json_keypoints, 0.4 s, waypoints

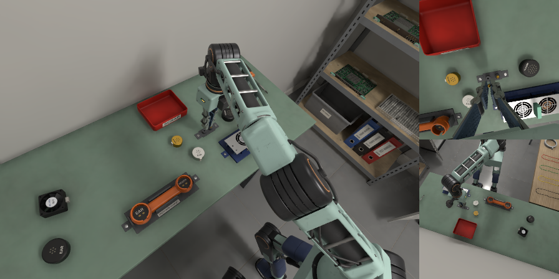R 625 -72 69, 0 -1 -100, -5 -100 1, 8. Base. Camera 366 335 722, 27 -47 -84, -71 -68 15
{"arm": {"points": [625.5, -71.1, 188.8, 625.7, -58.4, 68.6, 624.3, -86.0, 68.9]}, "base": [0.0, 0.0, 0.000]}

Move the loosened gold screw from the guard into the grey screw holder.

{"arm": {"points": [632.4, -70.7, 173.4, 634.4, -61.2, 53.4, 632.0, -81.0, 53.4]}}
